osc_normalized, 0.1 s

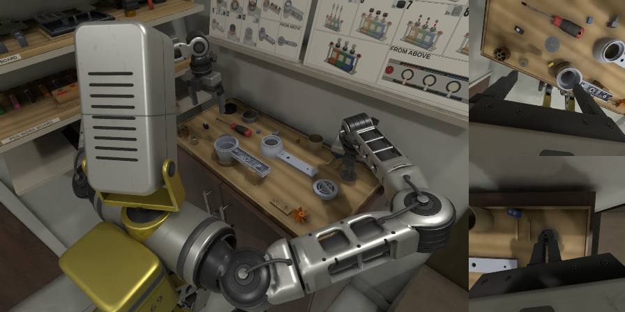R 574 -253 63, 36 0 -93, 0 -100 0, 6. L 476 222 201, 0 0 -100, 0 -100 0, 110. Base. Camera -106 -347 683, 57 47 -67, 57 -82 -9

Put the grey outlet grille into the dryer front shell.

[-0.015, 0.033, 0.061, -0.001, 0.000, 0.014, 0.99, 0.000, 0.000, 0.000, 0.000, 0.000, 0.000, -1.00, 0.000, 0.000, 0.000]
